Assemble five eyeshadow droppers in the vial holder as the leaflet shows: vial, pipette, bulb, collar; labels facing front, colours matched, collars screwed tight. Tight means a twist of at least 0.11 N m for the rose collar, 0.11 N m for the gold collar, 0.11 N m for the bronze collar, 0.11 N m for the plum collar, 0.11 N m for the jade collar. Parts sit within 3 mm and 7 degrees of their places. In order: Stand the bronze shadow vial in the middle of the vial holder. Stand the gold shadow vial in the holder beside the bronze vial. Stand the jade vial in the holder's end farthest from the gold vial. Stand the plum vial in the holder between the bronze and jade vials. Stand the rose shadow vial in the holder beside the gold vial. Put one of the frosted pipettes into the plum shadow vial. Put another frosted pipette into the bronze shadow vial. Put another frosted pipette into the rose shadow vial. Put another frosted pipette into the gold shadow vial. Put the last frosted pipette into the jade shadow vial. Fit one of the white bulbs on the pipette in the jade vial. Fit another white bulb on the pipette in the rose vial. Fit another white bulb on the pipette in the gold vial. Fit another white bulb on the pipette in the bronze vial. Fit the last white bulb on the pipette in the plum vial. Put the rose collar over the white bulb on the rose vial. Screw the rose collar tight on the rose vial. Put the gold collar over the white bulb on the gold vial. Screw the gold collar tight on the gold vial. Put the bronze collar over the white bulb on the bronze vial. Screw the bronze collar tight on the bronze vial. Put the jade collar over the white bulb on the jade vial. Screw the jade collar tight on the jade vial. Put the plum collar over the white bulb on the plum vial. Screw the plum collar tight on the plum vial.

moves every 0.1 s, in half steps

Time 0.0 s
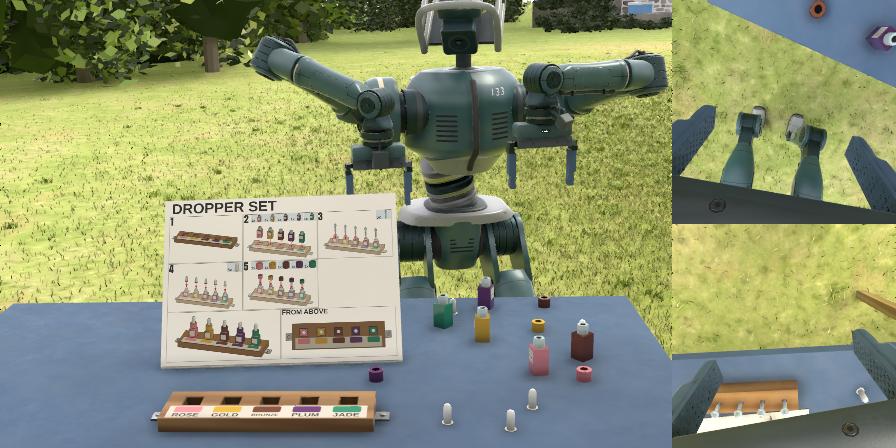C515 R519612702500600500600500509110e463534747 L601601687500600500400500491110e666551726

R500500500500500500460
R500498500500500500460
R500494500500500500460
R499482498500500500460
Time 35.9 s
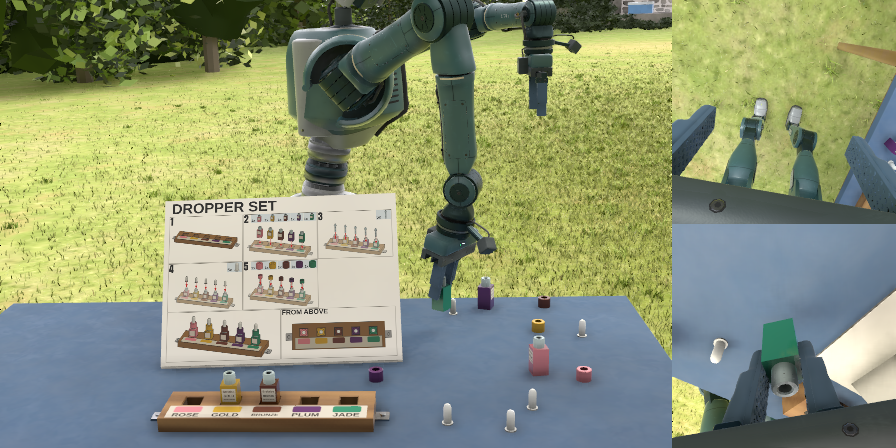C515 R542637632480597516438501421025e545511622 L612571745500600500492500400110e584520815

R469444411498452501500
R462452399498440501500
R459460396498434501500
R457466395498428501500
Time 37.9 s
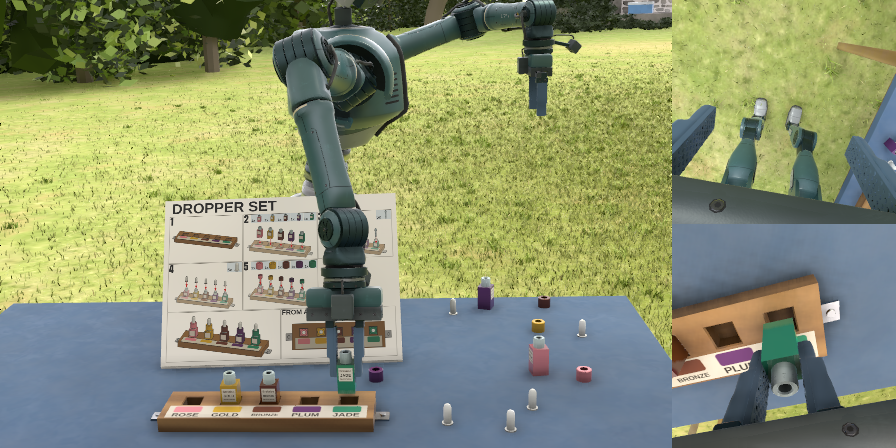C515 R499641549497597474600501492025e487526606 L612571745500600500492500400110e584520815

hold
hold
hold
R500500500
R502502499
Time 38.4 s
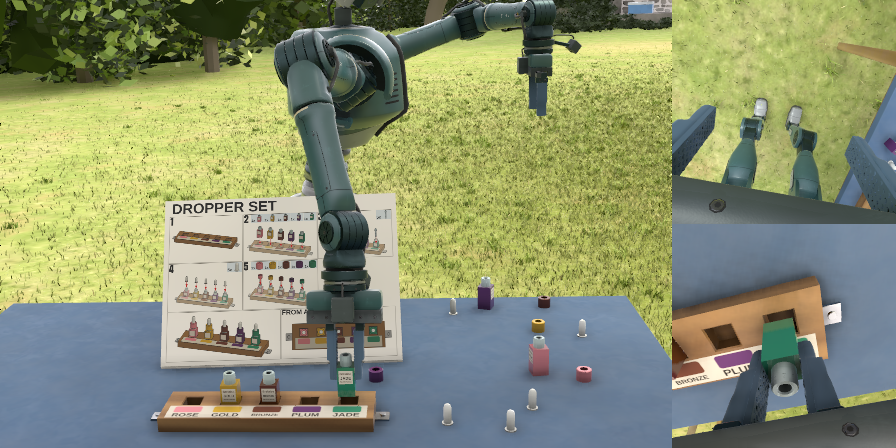C515 R499641549497597474600500492025e488527606 L612571745500600500492500400110e584520815

R502506499
R503510500501500502500
R501510502
R500510500
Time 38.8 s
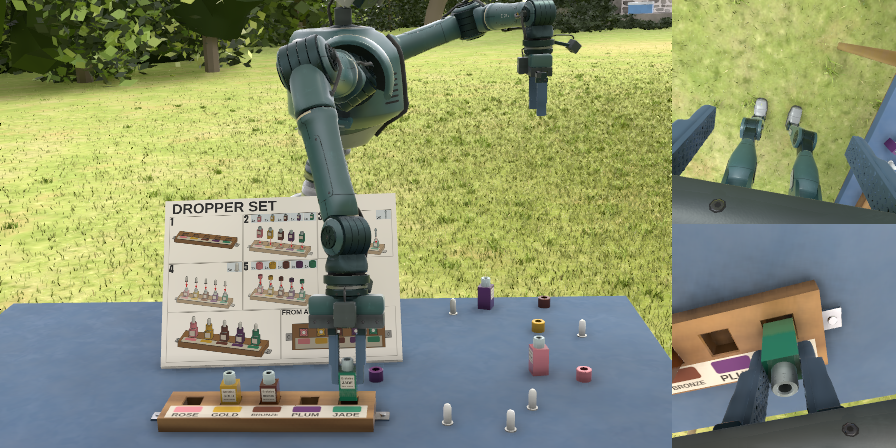C515 R500643549497597475600501492025e489529605 L612571745500600500492500400110e584520815

R499510498
R500512500
R500512500
R500512500
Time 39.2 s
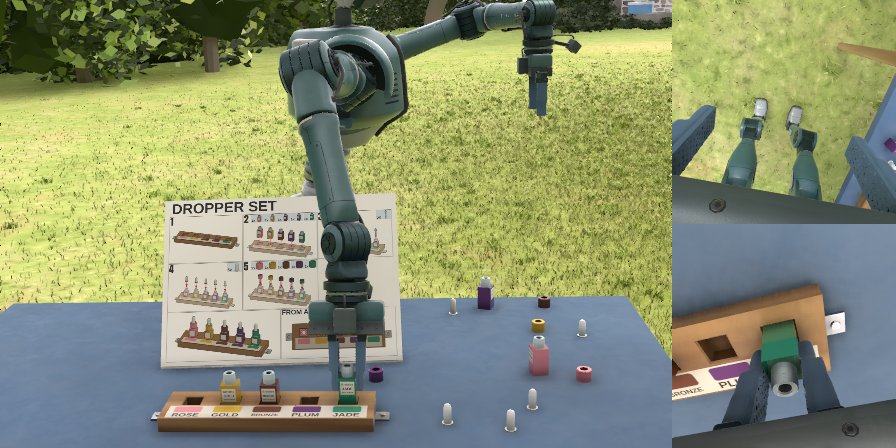C515 R500646549497597475600501492025e489531605 L612571745500600500492500400110e584520815

R500512500
R500512500
R500510500500498500500
R500506500
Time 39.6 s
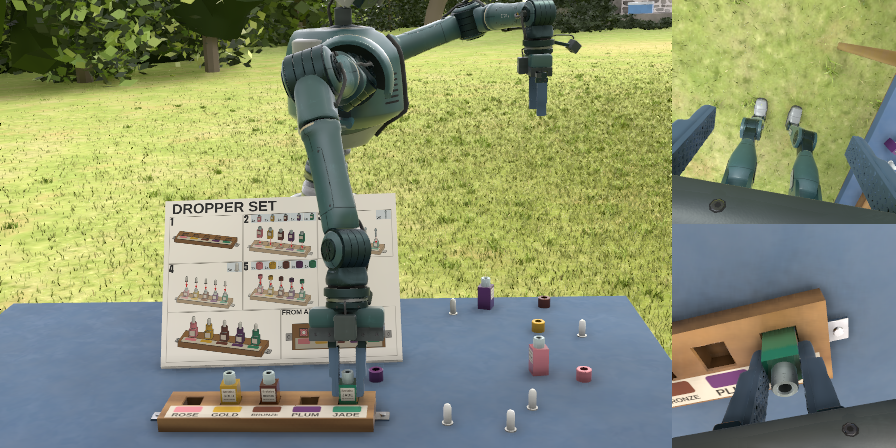C515 R500648549497597475600501493025e490533604 L612571745500600500492500400110e584520815

hold
hold
R500500500500500500513
hold
hold
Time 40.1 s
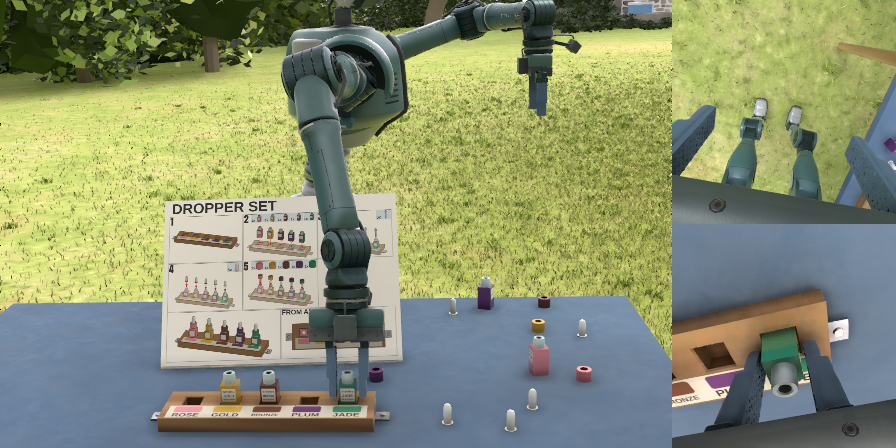C515 R500648549497597475600501493038e490533604 L612571745500600500492500400110e584520815

hold
R500490500500500500506
R500468500
R498446501
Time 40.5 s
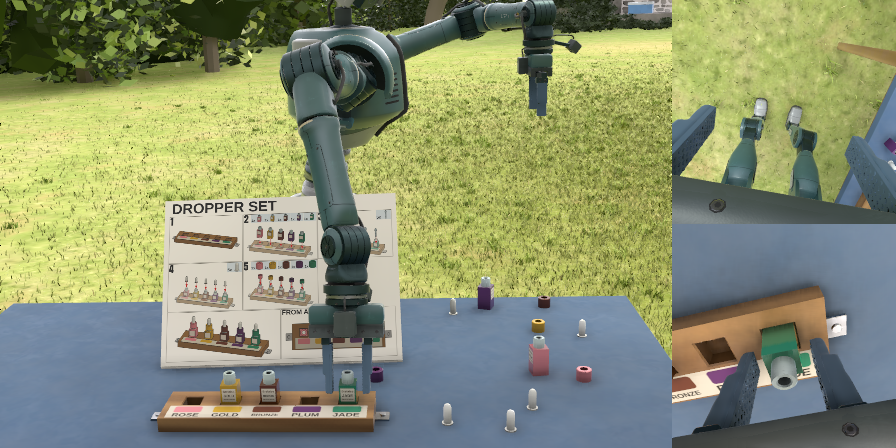C515 R500645549497597475600501493044e489531605 L612571745500600500492500400110e584520815

R501438504
R509444511502502499500
R521458525503502500500
R539472543504504499500
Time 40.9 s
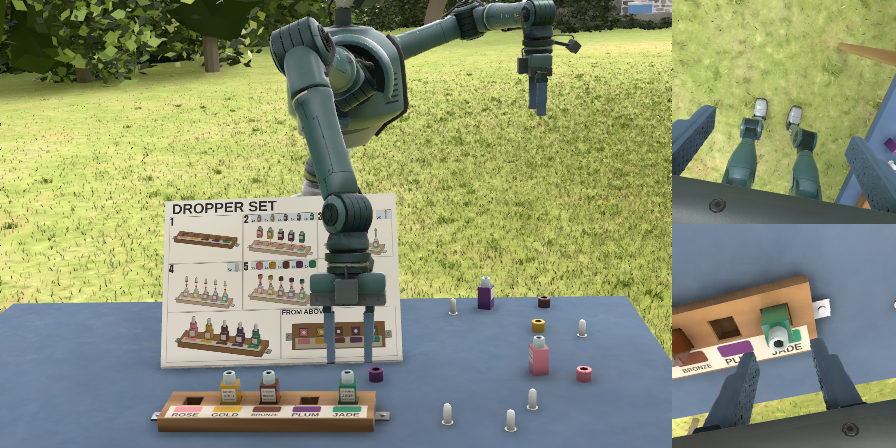C515 R502634552497597475600501492044e487521608 L612571745500600500492500400110e584520815

R561482569507504499500
R577488589510506499500
R584496600513508500500
R582500604516510497500
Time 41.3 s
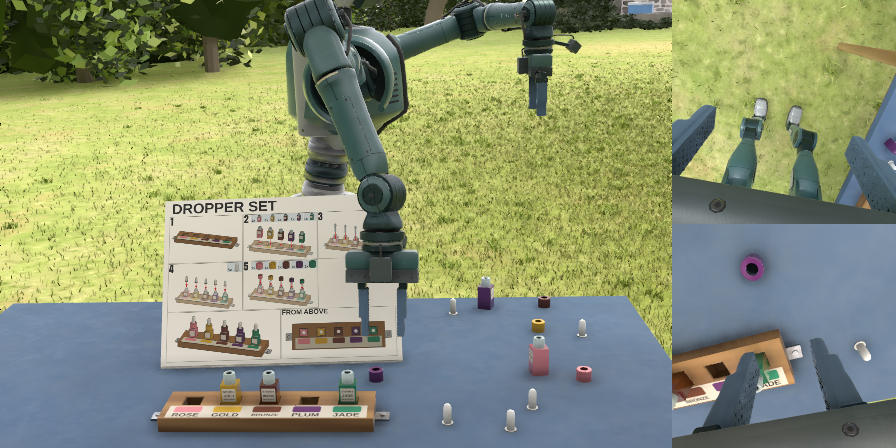C515 R516631569496598481599501488044e494513609 L612571745500600500492500400110e584520815

R580502605517512496500
R577500608517512496500
R573500611517512496500e510504497
R568498612519514495500
